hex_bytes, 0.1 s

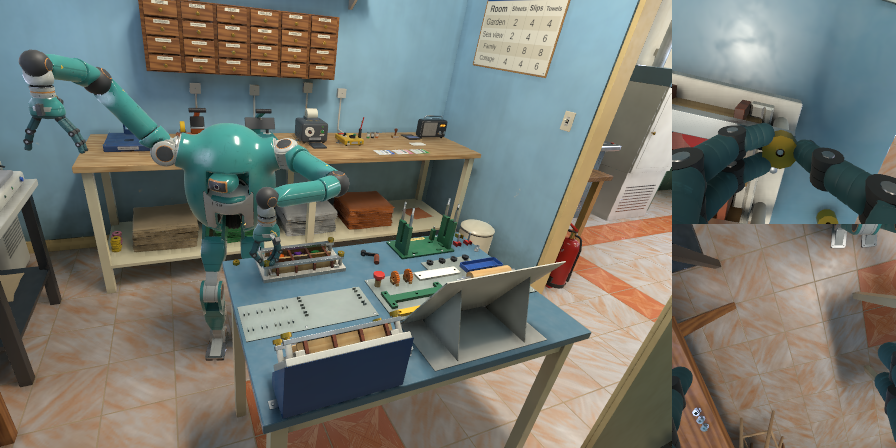R -817 398 1154, 0 100 0, 99 0 17, 126, tips 0 -75 146, 12 74 147, -12 74 147. L -173 730 1122, -1 100 0, -85 -1 -53, 13, tips 0 15 145, 12 -15 146, -12 -16 146. Base. Camera 805, 4 45 89, 100 -9 0

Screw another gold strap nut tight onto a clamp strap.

8008008008008008000008008008008008008008008008007FA80180081B7FEA90FFC800800800800800800800800800800800800
